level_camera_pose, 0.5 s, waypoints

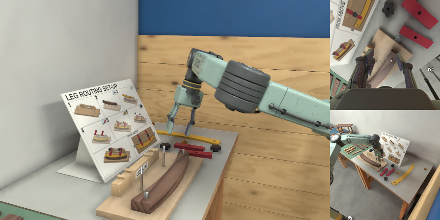R 55 301 976, -24 97 -1, 94 24 23, 56. Base. Camera 424, 1 23 97, 100 -2 0
R514575494476597499594524523056 B500500500

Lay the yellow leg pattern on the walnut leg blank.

R520584539488599505571505571056
